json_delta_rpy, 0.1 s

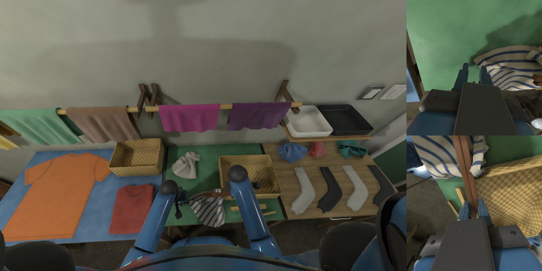R 359 -175 890, 0 -11 -99, 100 -4 0, 21. L 346 83 814, 0 -19 -98, 0 -98 19, 28. Base. Head -3 52. Camera 105 -4 1684, 62 -3 -78, -5 -100 0

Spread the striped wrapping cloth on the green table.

{"right": {"grip": 0.16}, "left": {"position": {"x": 0.9, "y": -7.0, "z": -0.5}, "rotation": {"roll": 0.6, "pitch": 0.0, "yaw": 0.0}}}
